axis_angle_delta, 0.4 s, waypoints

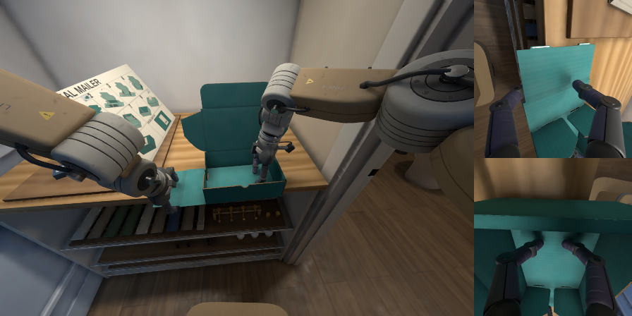R 493 -58 19, 2 15 -99, -99 -12 -4, 30, tips 0 -24 146, 0 22 146. L 425 199 13, 50 4 -87, 86 13 50, 65, tips 0 41 146, 0 -41 146. Base. Head 1 40. Camera 122 2 413, 76 1 -65, 2 -100 0

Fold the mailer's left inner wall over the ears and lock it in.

right position: -0.1 0.1 -1.2; rotation: -0.11 -0.86 0.50 0.5; gripper: 5.6; thumb: 0.0 0.0 0.0; index: 0.0 2.6 0.5
left position: 0.1 -0.1 0.0; gripper: 6.4; thumb: 0.0 0.0 0.0; index: 0.0 0.0 0.0
base: 0.0 0.0 0.0
head: -0.1 0.1
